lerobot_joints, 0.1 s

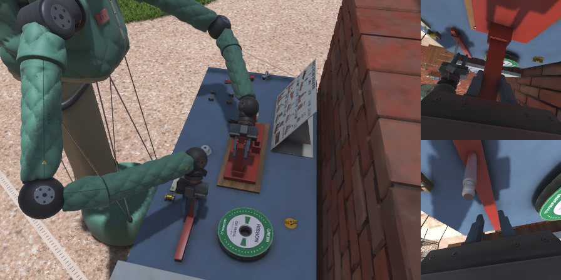R joints 25 57 -57 111 31 -100 139, 573 -444 59, 0 -50 -87, 100 0 0, 31. L joints 56 23 -87 89 104 -28 126, 717 -196 143, 0 -87 -49, 100 0 0, 33. Torso joints 864. Base. Camera 801 -1126 1131, -15 70 -70, 98 22 0
{"right_j1.pos": 24.8, "right_j2.pos": 57.2, "right_j3.pos": -57.5, "right_j4.pos": 111.4, "right_j5.pos": 31.4, "right_j6.pos": -100.4, "right_j7.pos": 139.2, "right_grip.pos": 29, "left_j1.pos": 55.9, "left_j2.pos": 23.5, "left_j3.pos": -87.2, "left_j4.pos": 88.6, "left_j5.pos": 104.2, "left_j6.pos": -27.7, "left_j7.pos": 126.0, "left_grip.pos": 30, "t1.pos": 864.0, "forward.pos": 0.0, "left.pos": 0.0, "turn_left.pos": 0.0}

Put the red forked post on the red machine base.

{"right_j1.pos": 24.7, "right_j2.pos": 57.2, "right_j3.pos": -57.5, "right_j4.pos": 111.0, "right_j5.pos": 31.2, "right_j6.pos": -99.9, "right_j7.pos": 139.1, "right_grip.pos": 29, "left_j1.pos": 55.6, "left_j2.pos": 23.3, "left_j3.pos": -87.0, "left_j4.pos": 88.2, "left_j5.pos": 104.4, "left_j6.pos": -27.9, "left_j7.pos": 125.4, "left_grip.pos": 0, "t1.pos": 863.8, "forward.pos": 0.0, "left.pos": 0.0, "turn_left.pos": 0.0}
